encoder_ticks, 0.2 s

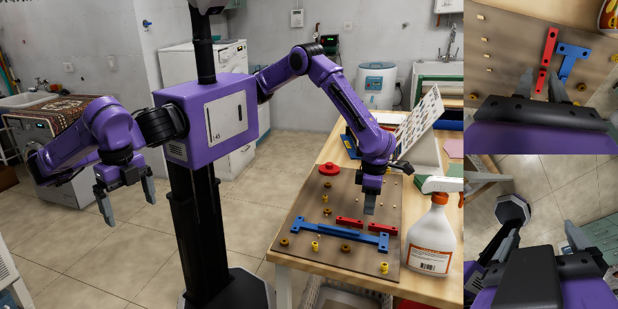R joints 114 118 96 132 -5 -164 91, 260 -461 270, 0 0 -100, 0 -100 0, 94. L joints 124 -12 8 76 15 -57 -132, 578 116 83, -1 1 -100, 31 -95 -1, 34. Torso joints 803. Base. Camera 864 -729 661, -64 64 -42, 73 68 -9
3349,3386,3141,3553,1988,188,3078,94,3463,1911,2141,2907,2214,1403,544,34,803,0,0,2048

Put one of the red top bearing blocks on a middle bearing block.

3348,3387,3142,3554,1989,188,3079,94,3420,1904,2143,2874,2199,1420,540,34,803,0,0,2048
